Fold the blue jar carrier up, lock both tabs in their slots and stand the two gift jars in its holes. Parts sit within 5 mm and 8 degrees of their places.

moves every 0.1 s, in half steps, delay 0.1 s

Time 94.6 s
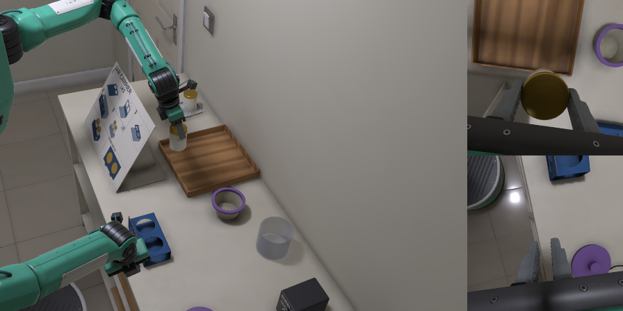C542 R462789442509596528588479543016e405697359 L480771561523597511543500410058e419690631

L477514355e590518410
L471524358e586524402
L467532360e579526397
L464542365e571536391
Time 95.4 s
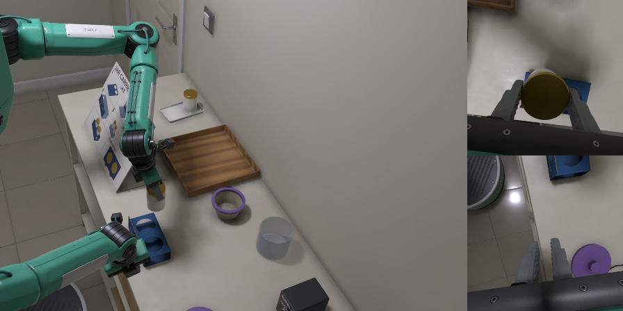C542 R462789441509596528588479543016e405697359 L467787508523597512543501410058e446701593

L481552417e516544414
L489534449e509526443
L496516474
hold
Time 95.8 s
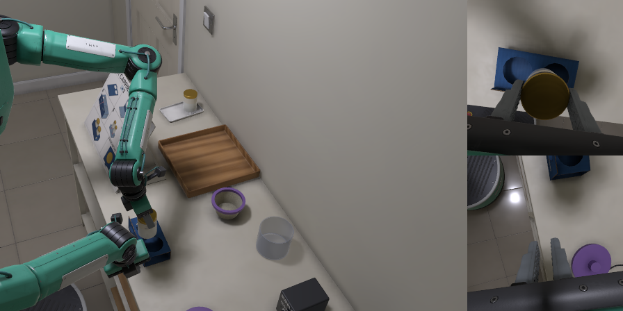C542 R462789441509596528588479543016e405697359 L464796493523597512543501410058e450710575

L498500502
hold
hold
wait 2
L498496504
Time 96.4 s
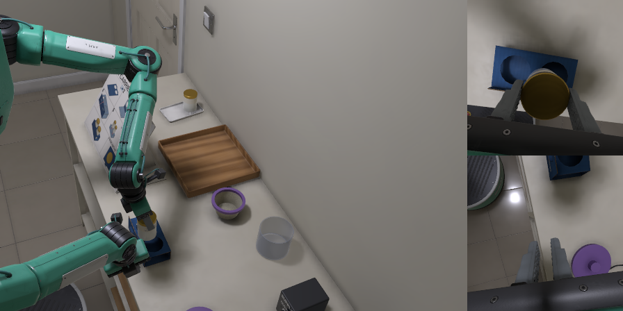C542 R462789441509596528588479543016e405697359 L464797492523597511543500410058e450711574

hold
hold
hold
L508504495
L517514486
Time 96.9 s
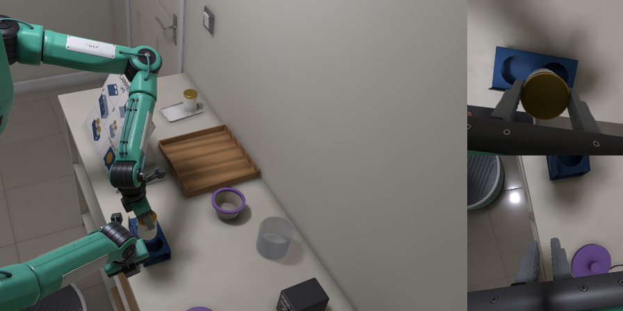C542 R462789441509596528588479543016e405697359 L464797493523597511543500410058e450711574

L521526484
L519534484500500498500
L509540491
L502542498
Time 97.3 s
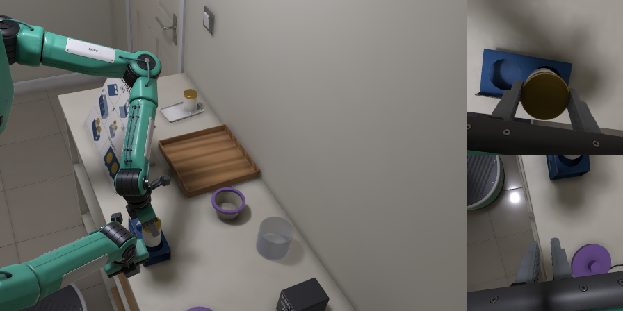C542 R462789441509596528588479543016e405697359 L469804489524596511543500410058e450715569

L496546502
L496546502
L496532502
L498518500
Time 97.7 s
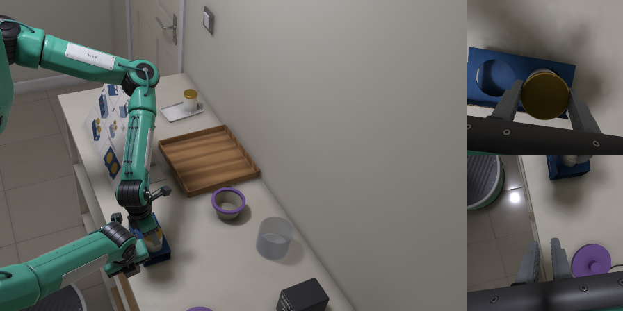C542 R462789441509596528588479543016e405697359 L469814489524596511543500410058e448721567

hold
hold
hold
L496500500500500500520
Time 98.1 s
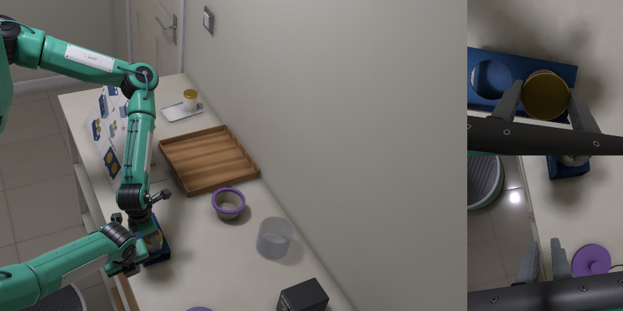C542 R462789441509596528588479543016e405697359 L469815489524596511543500410058e448721567

hold
hold
hold
L496486502
L492462501
